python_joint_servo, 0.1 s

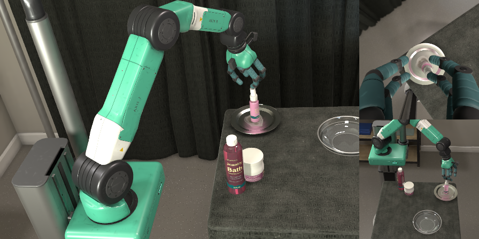R joints -57 36 83 0 43 90, 395 520 154, 17 26 -95, 84 -54 1, 36, tips 18 -26 147, 18 26 147, -18 23 145, -18 -26 147. Torso joints 901. Camera 521 -832 1001, -22 78 -58, 97 17 -15
arm.servo_j([-1.001, 0.629, 1.441, -0.008, 0.753, 1.570])
arm.gripper.move(0.036)
arm.move_thumb(0.018, -0.026, 0.147)
arm.move_index(0.018, 0.026, 0.147)
arm.move_middle(-0.018, 0.023, 0.145)
arm.move_ring(-0.018, -0.026, 0.147)
torso.move(0.901)

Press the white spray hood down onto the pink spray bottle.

arm.servo_j([-0.998, 0.637, 1.447, 0.005, 0.742, 1.561])
arm.gripper.move(0.040)
arm.move_thumb(0.018, -0.032, 0.147)
arm.move_index(0.018, 0.032, 0.147)
arm.move_middle(-0.018, 0.036, 0.148)
arm.move_ring(-0.018, -0.032, 0.147)
